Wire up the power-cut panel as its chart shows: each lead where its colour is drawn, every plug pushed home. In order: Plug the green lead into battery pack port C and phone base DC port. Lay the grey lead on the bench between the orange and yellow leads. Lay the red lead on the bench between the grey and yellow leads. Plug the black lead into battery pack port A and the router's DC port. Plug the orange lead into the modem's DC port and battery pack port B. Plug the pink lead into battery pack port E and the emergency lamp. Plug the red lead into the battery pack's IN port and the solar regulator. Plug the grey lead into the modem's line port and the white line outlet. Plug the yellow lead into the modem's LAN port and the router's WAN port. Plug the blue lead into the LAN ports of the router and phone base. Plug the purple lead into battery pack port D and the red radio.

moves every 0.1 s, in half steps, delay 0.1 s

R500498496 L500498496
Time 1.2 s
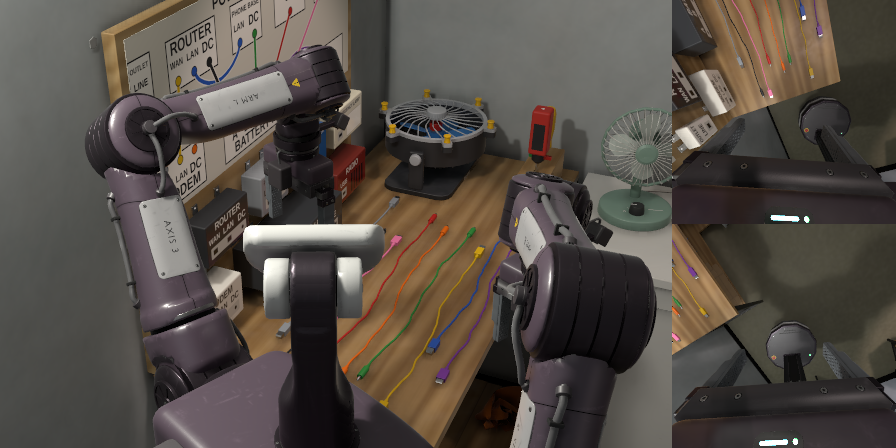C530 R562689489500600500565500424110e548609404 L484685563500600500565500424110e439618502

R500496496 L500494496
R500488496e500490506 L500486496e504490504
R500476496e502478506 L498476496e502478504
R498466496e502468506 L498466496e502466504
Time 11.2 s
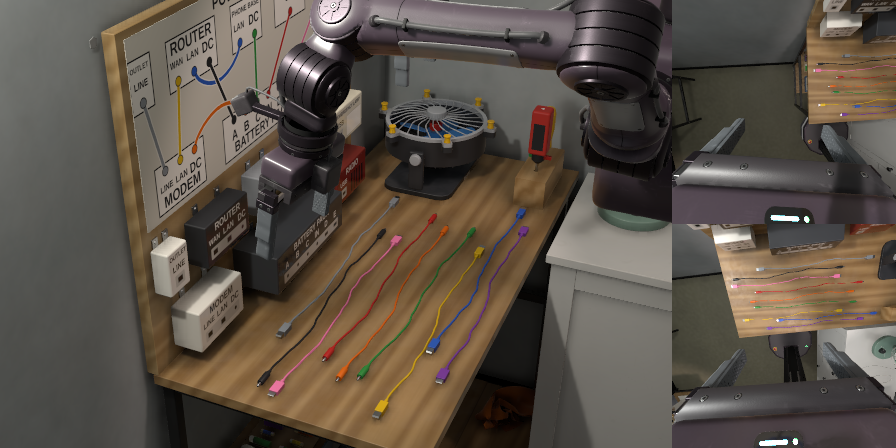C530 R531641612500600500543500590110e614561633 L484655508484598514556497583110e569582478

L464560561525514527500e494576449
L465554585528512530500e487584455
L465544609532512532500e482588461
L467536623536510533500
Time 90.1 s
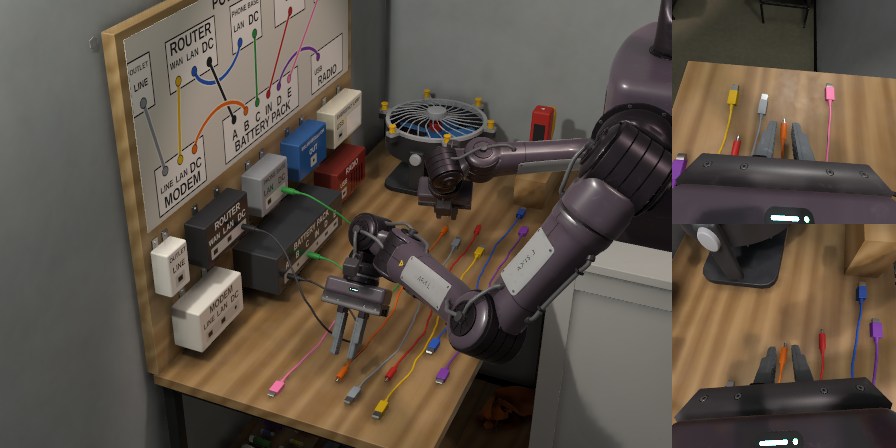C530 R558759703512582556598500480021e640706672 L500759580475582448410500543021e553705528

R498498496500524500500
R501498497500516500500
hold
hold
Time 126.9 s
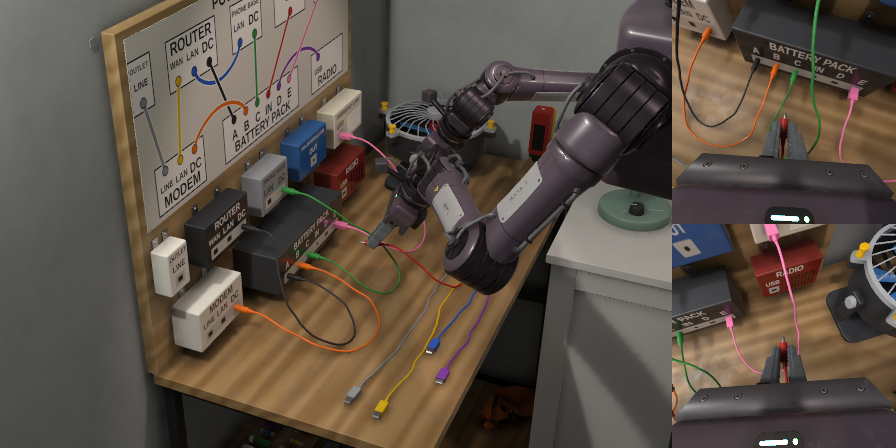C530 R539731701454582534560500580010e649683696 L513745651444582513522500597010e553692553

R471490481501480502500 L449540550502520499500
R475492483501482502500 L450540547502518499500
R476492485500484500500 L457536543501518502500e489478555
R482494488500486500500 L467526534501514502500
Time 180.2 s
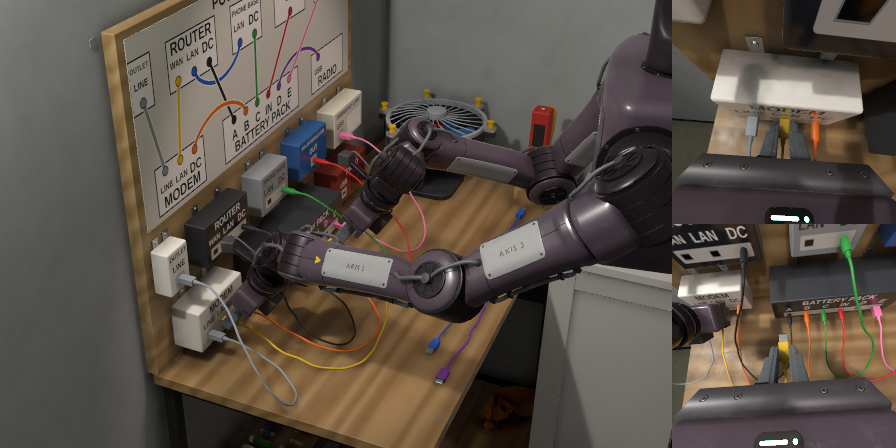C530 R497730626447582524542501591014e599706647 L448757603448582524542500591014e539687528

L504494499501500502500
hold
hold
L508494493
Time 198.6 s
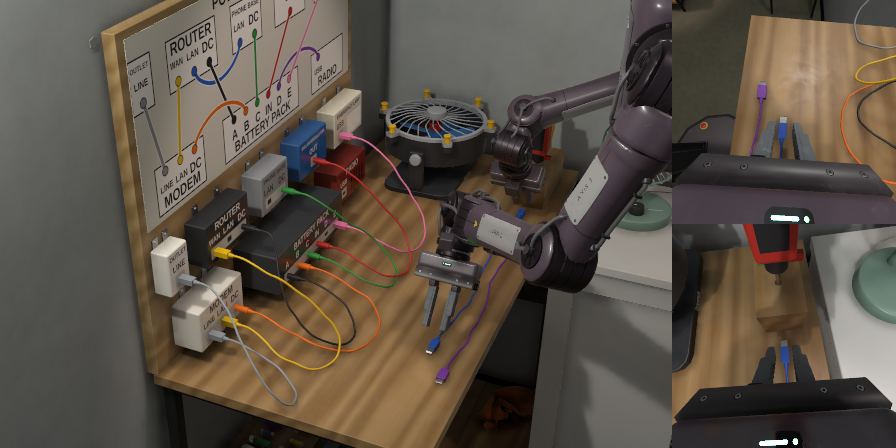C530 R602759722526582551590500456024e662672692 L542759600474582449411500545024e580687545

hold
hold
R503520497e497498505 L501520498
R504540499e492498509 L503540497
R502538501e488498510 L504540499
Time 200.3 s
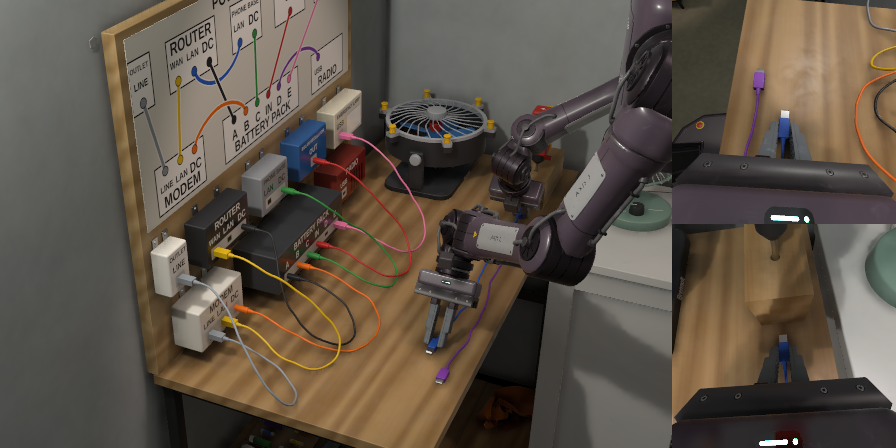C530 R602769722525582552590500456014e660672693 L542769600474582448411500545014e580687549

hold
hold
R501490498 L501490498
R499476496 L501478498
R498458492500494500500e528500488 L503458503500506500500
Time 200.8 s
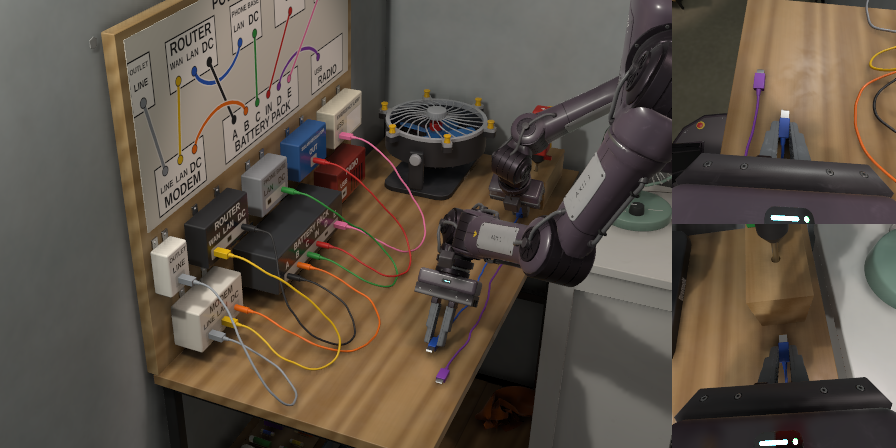C530 R602768722525582552590500456014e660672693 L542768600474582448411500545014e580687549

R494442487500486500500e539496484 L505442509500514500500
R492430479502476499500e543486491 L508430519500524500500
R484426475502468499500 L507428523500532500500
R472432469500466500500 L498434521500534500500
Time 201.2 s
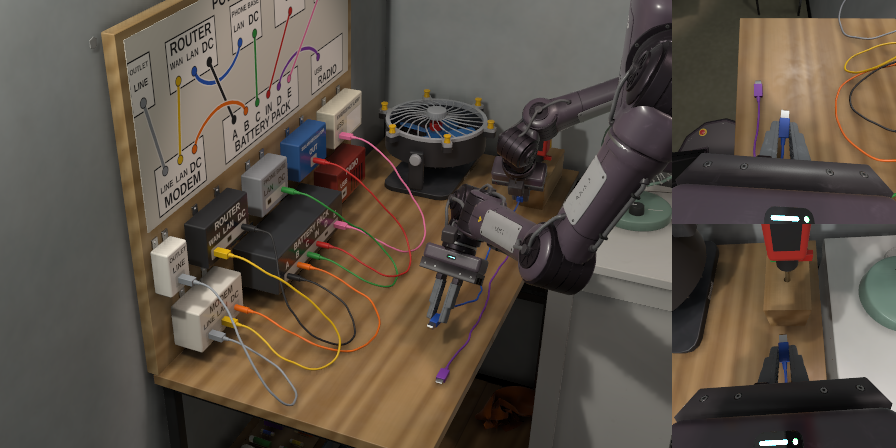C530 R600757719519582554594500466014e668671691 L543757603469582452416500554014e579687544

R460442462500466500500 L486444515500532500500
R442456450502468499500 L466456506500530500500
R424468441502470499500 L453468495500528500500
R414476435500472500500 L444476487500526500500
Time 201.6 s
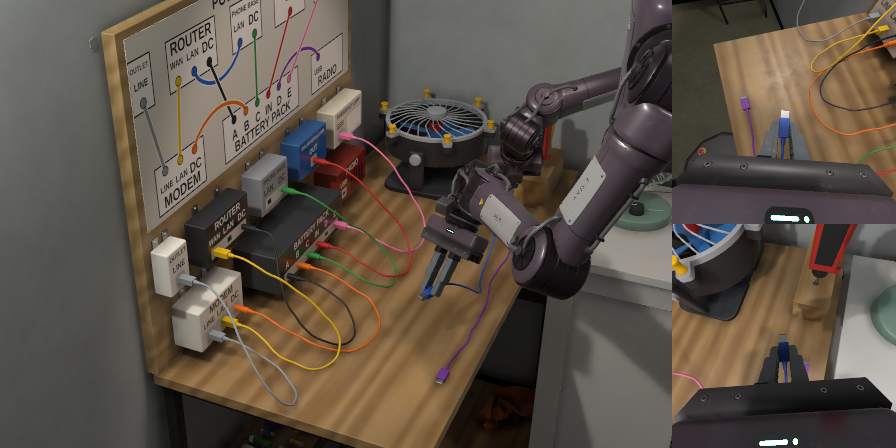C530 R592744711505582557600500491014e669668693 L540744606458582461432500573014e576686539

R414478434498472501500 L442478486501526502500
R414478435498472501500 L442480486501526502500
R414478435500472500500 L442478488500528500500
R414478435500472500500 L442478488500528500500
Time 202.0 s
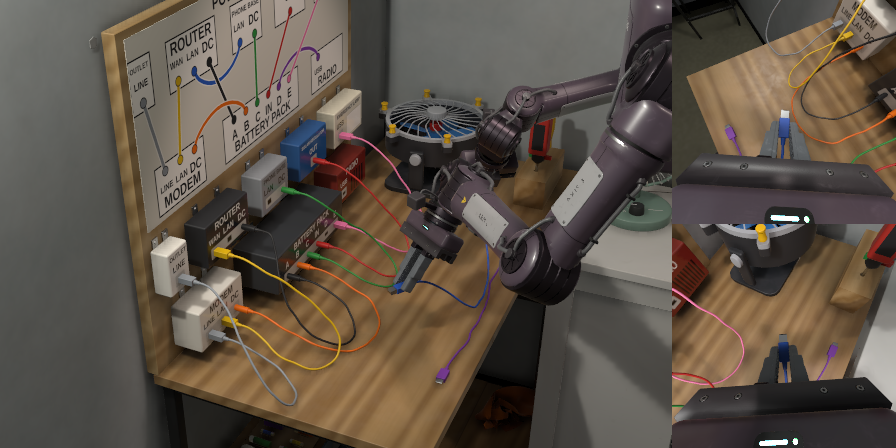C530 R572739697493582557599500513014e657674692 L527740604451582470448500586014e571683533

R414478434501470502500 L442478488500526500500
R413478432501470502500 L442478486500526500500
R414478434498472501500 L442478488502526499500
R416478433498472501500 L444480487502526499500e477478480
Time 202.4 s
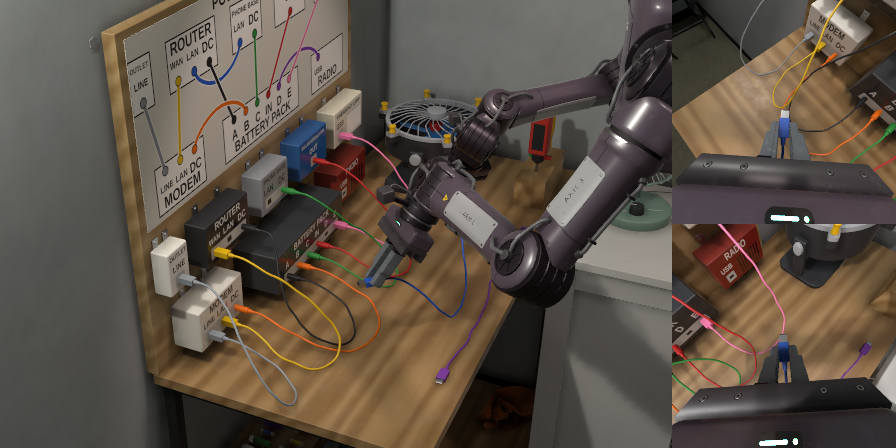C530 R550734681479582554593500537014e642678691 L512734601445582482470500595014e567680527

R415478431500472500500e416506477 L444478485501526502500e473474481
R416478433500472500500e415502473 L444478485500526500500e475476480
R416478433498472501500 L444478487500528500500e478478481
R416478433498472501500 L445478489500528500500e475474480
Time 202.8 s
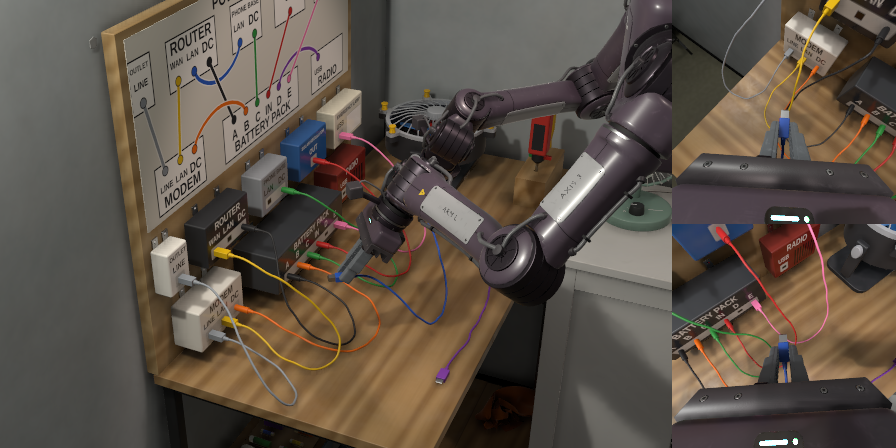C530 R533730668470582549585500553014e624679685 L500731599443582493487500599014e562675522

R416478433500472500500 L445478489500526500500
R417478437501472502500 L445478491500526500500
R416478441499472502500 L444480495500526500500
R414482456498472501500 L443482512502526499500
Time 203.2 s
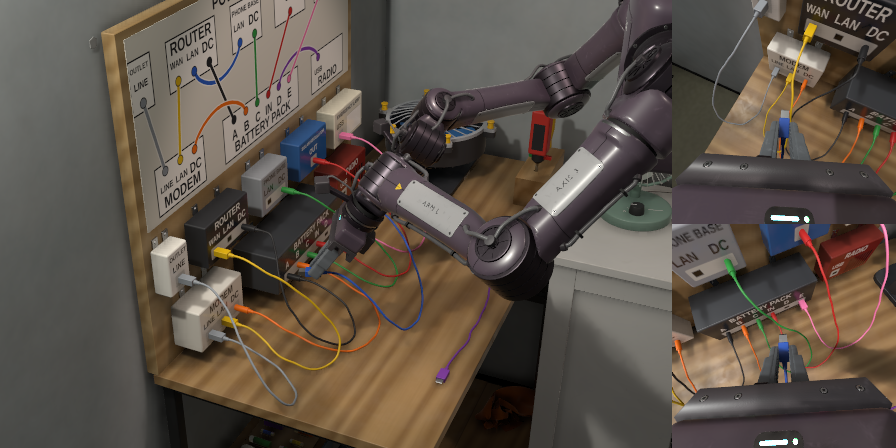C530 R512726652459582540569500572014e607676680 L486726597443582506511500599014e557669517

R415488475498474501500 L442488530502524499500
R414494492498476501500e435448492 L439492547501522502500
R414496504498478501500 L440496559501522502500
R418498512500478500500 L443496561500522500500
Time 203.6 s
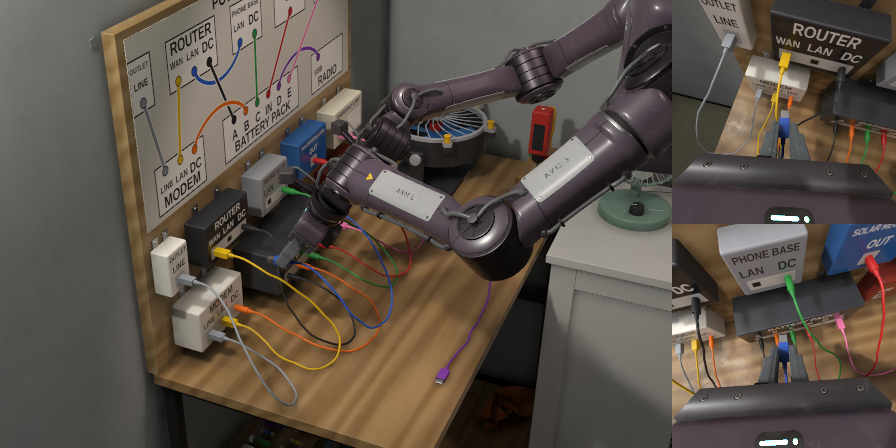C530 R492724647452582531554500584014e593667676 L472724604445582516528500596014e551664522

R426498509501480502500 L448496557500520500500
R445496506499484502500 L462496542501514502500
R468496503498490501500 L478496525501510502500
R488498503 L493496510
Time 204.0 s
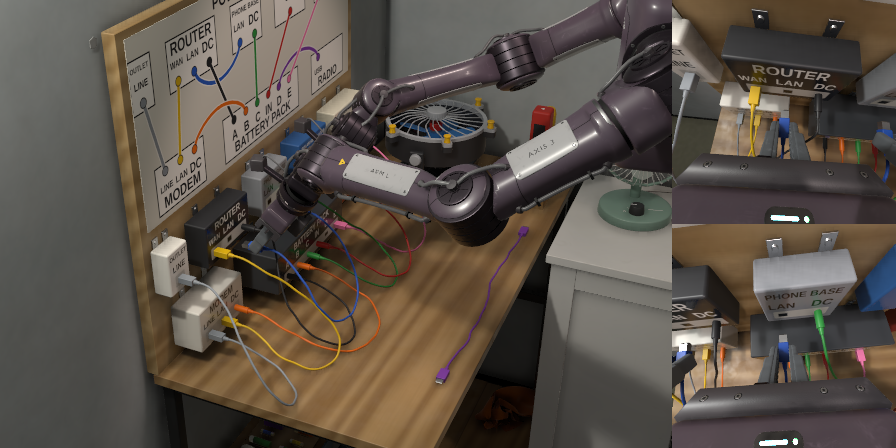C530 R477724649448582524543500590014e584659672 L461724615448582523541500591014e546659536

hold
R504498501501500502500
R504498501
hold
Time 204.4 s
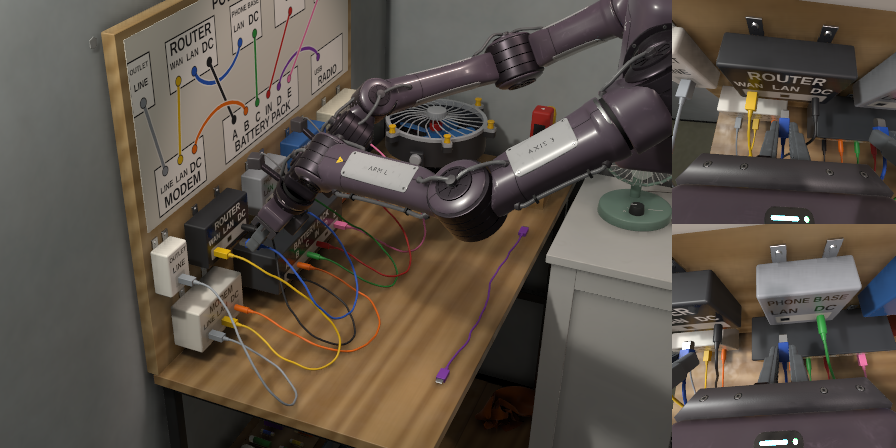C530 R476724649448582524542500591014e583658671 L460724616448582524542500591014e545658538

hold
hold
R504498501 L504498501
hold
hold
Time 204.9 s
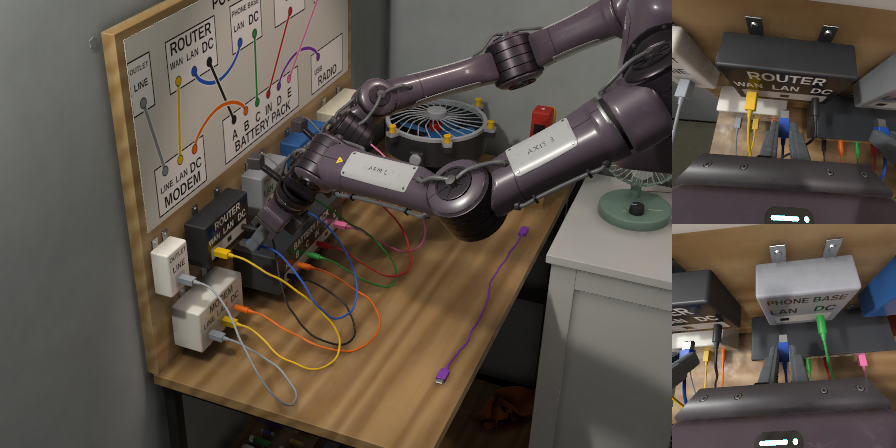C530 R476724649448582524542500591014e583658672 L460724616448582524542500591014e545658538

R504498501
L504496499
hold
R502498501 L500496500
R497496505 L496496501
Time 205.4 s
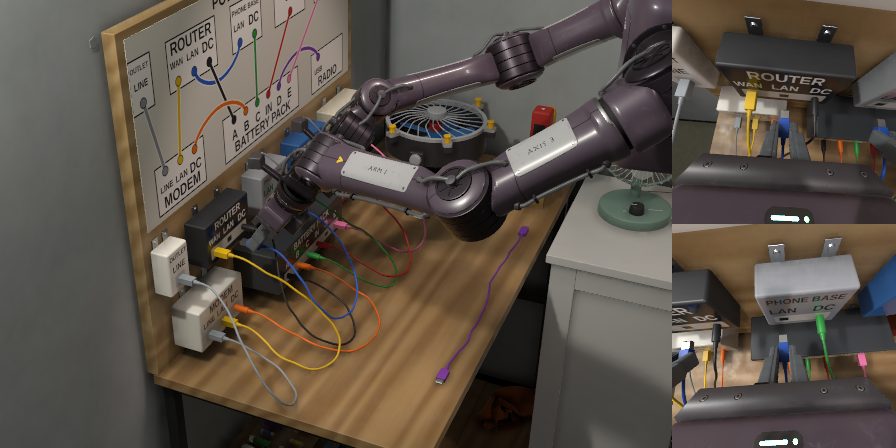C530 R476724649448582524542500591014e583658672 L460724616448582524542500591014e545658538

R493496506 L492496502
R493496506 L492496502
R496496507 L492496500
R496494507 L492494502501500502500
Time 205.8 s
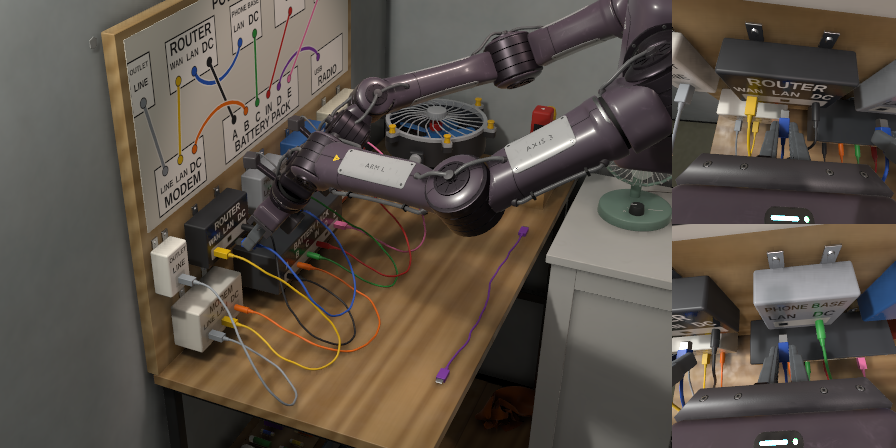C530 R474724651448582524542500591014e582658671 L458724617448582524542500591014e545657540

R496496507 L492494502
R493496506 L495496504
R493496504 L494498502
R493498504 L492498502
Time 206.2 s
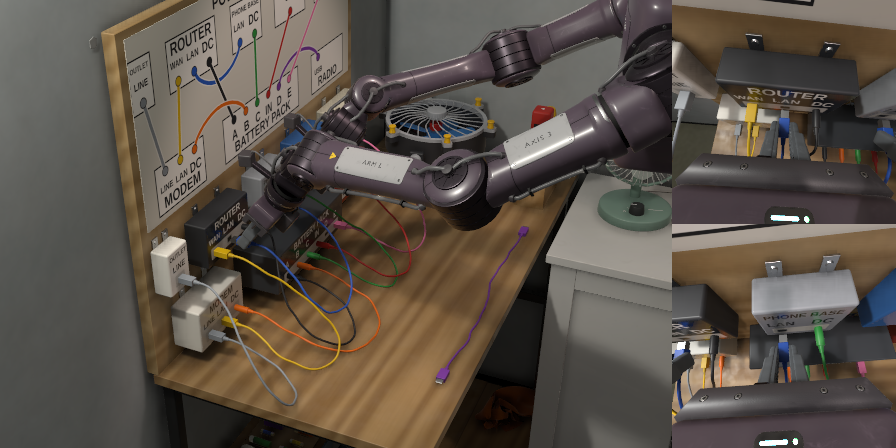C530 R472723652448582524542500591014e581657670 L456723617447582524542500591014e544656542

R495498504 L493496504
R495498504 L493496506
R493498506 L493496504
R492498507501500502500 L491496505503500503500
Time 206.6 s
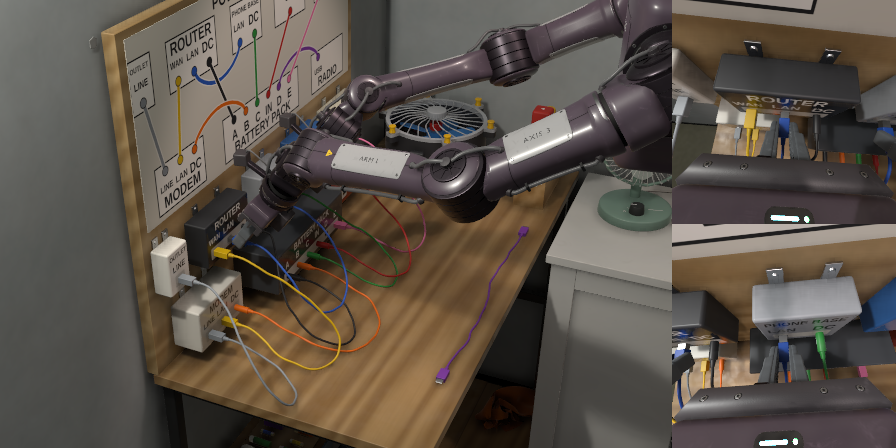C530 R470723653448582524542500591014e580656669 L454723618448582524542500591014e544655545

R488496508 L487496506
R488496508503500503500 L487496506501500504500
R486496508 L485496506
R482496509 L482496509
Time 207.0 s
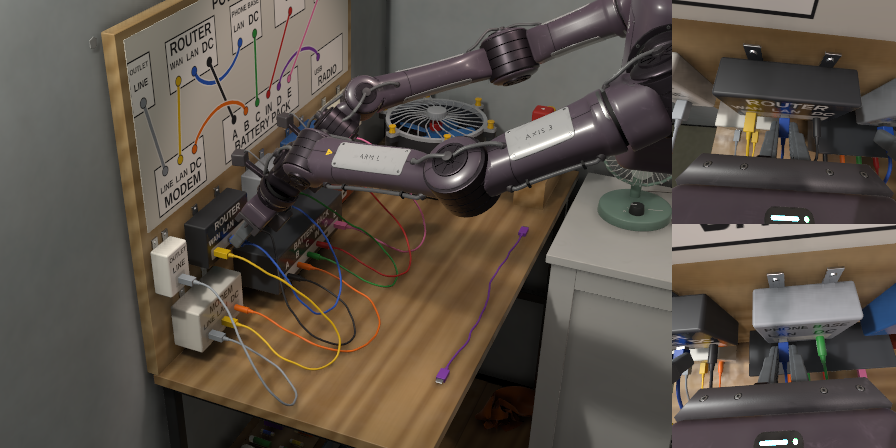C530 R469723654448581525541499591014e578654667 L453723619447581525542500591014e544654547

R482496509
L489496505
R490496507
hold
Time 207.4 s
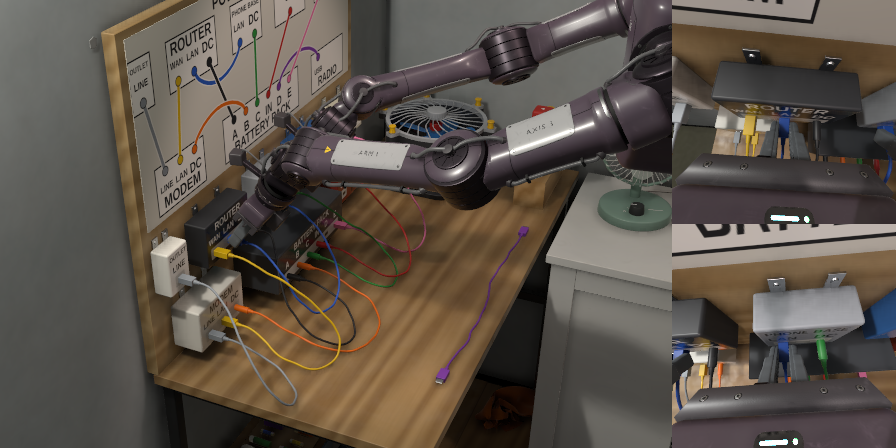C530 R468723654448582525541499591014e577653665 L452723619447581525542500591014e544653550

hold
R497496503 L497496503
R504496501499502504510 L502496499503500503510e498502480
R506496500 L504496499503500503500
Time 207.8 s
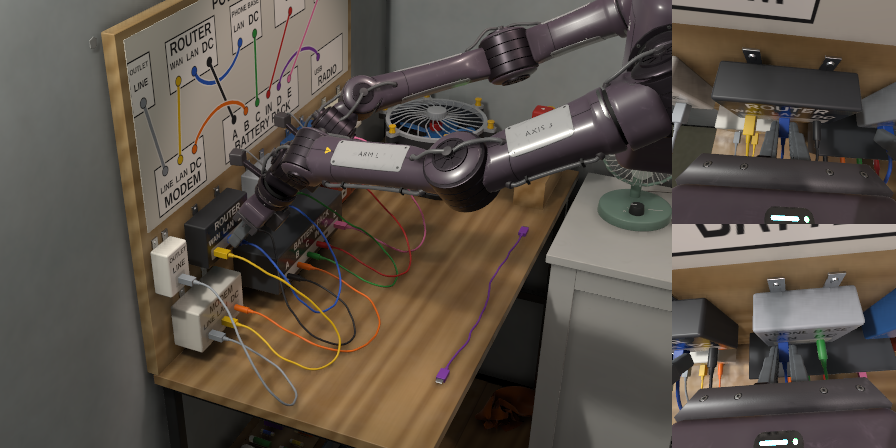C530 R468723654448582525541499591014e577654665 L452723619447581525542500591014e543653549

hold
hold
hold
L508496498
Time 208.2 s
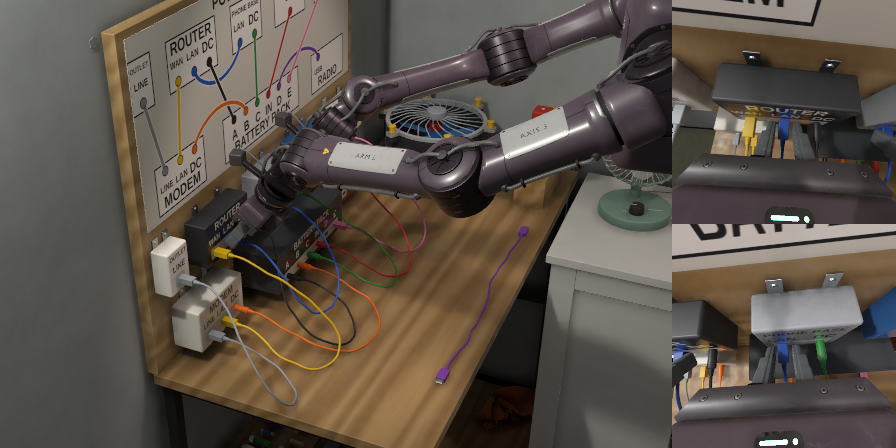C530 R468723654447581525542500591024e579655668 L451723619446580526542499591024e543654546

R506496498 L508496498
R510492497e495492497 L511490495
R517484493 L519484492
R532472487 L532474487
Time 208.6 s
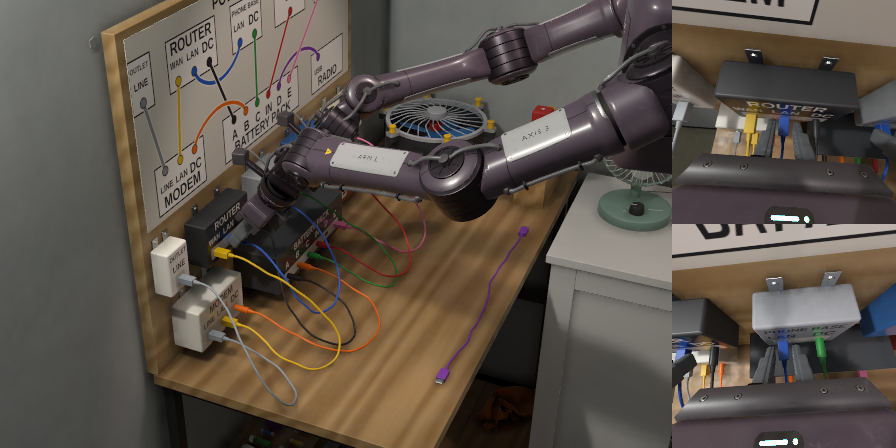C530 R469722654446581525542500591024e579655669 L453722619446580526542499591024e543654545

R549470482 L546468478
R565474479500502500500 L561472472500496500500
R578486483500506500503 L570484469500492500503
R588504501500516500500e541532526 L572504468500484500500
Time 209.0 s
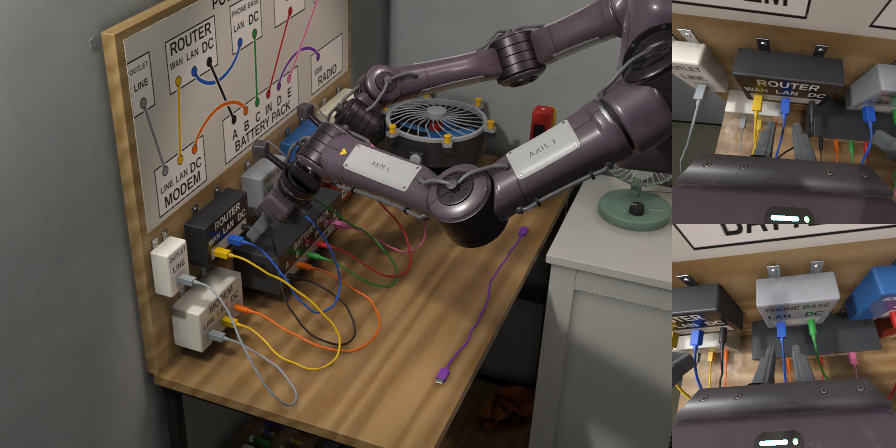C530 R480717650446581525543500590024e585658675 L464717614445580525540499591024e545658533

R594520521499526498500 L570520469499474498500
R594532537499532498500 L566532470499468498500
R595536547499534498500 L561534474499466498500e522526491
R598536549499536498500 L561534474499464498500
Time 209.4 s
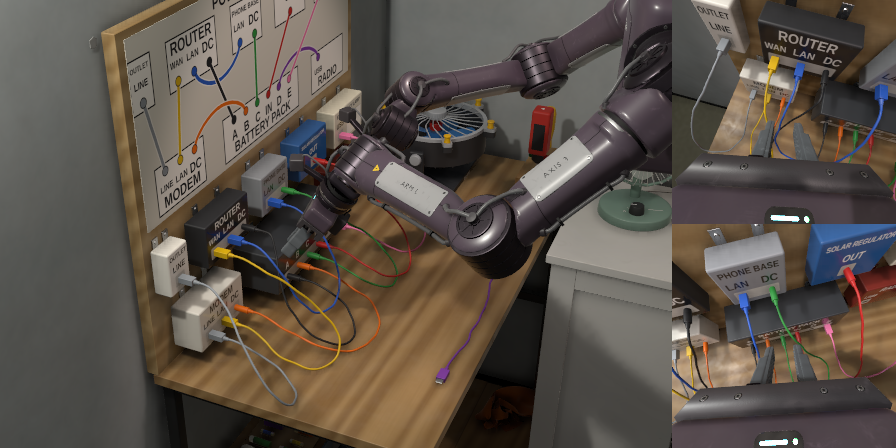C530 R497720653451581533557500582027e596667681 L477721607443580515525499597027e551665524

R597536547500538500500 L561534474500462500500
R597536547500536500500 L562536471500462500500
R597534547499536498500 L562534471499464498500
R596534545499536498500 L563532473499464498500
